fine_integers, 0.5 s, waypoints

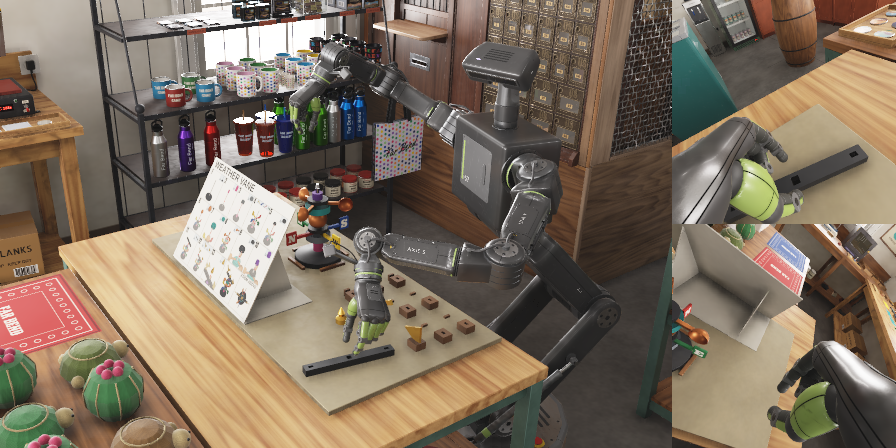R 482 -323 310, -1 0 -100, 99 17 -1, 8, tips 15 30 124, 15 63 126, 7 43 75, -10 40 66, -21 39 59. L 590 405 62, 37 3 -93, 7 -100 0, 22, tips 15 -21 124, 15 -73 125, 7 -44 74, -10 -40 66, -21 -39 60. Base. Camera 1053 1734 1008, -28 -86 -42, -95 31 0
48230,-32283,30963,-20214,-23971,172,821,1515,2987,12424,1546,6283,12563,653,4332,7458,-999,4046,6570,-2140,3925,5922,58951,40486,6172,-30684,-1071,-5836,2244,1521,-2086,12442,1510,-7301,12532,660,-4359,7365,-1008,-4042,6608,-2098,-3941,5960,0,0,0

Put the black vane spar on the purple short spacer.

48189,-32280,30987,-20211,-23968,166,862,1529,2946,12424,1533,6282,12563,649,4322,7456,-1005,4051,6541,-2112,3919,5927,59340,40990,5691,-30597,-1370,-5851,2281,1507,-2096,12441,1501,-7278,12532,655,-4387,7370,-1011,-4040,6607,-2141,-3939,5902,2,-14,3
